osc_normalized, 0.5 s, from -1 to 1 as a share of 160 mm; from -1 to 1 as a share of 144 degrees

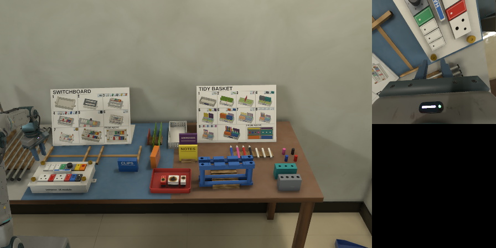R -47 545 105, 0 1 -100, -35 -94 -1, 33. Base. Camera 727 -669 1064, -6 84 -54, 100 6 -2

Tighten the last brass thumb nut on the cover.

[-0.001, -0.003, 0.409, 0.000, 0.000, 0.000, 0.41, 0.000, 0.000, 0.000]
